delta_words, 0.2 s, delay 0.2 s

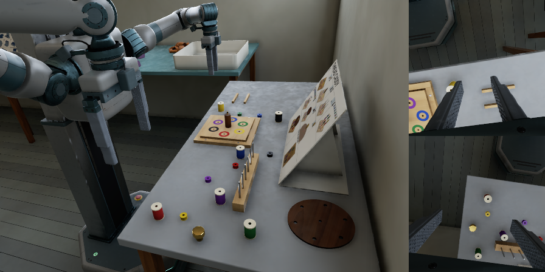R -195 303 532, 0 100 0, 33 0 95, 128. L 2 414 1334, 0 100 -1, 34 1 94, 52. Base. Camera 583, -5 50 86, 100 10 0

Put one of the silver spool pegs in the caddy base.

R right 0 L down 7 away 4 ccw 1 B500500500
